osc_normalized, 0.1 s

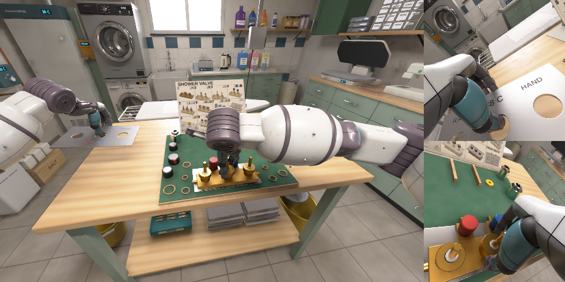R 659 -148 76, 1 3 -100, 77 -64 -1, 30, tips 19 23 153, 22 91 154, 9 56 79. L 924 345 143, 19 0 -98, -98 0 -19, 51, tips 20 -22 153, 30 -92 154, 6 -93 155. Base. Head -10 33. Camera 240 -15 479, 83 -14 -55, -17 -99 0

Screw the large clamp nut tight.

[-0.004, -0.001, 0.001, -0.002, -0.001, 0.027, 0.49, 0.000, 0.000, 0.000, 0.000, 0.000, 0.000, 0.000, 0.000, 0.000, 0.000, 0.000, 0.000, 0.000, 0.000, 0.000, 0.41, 0.000, 0.000, 0.000, 0.000, 0.000, 0.000, 0.000, 0.000, 0.000, 0.000, 0.000, 0.000, 0.000, 0.000]
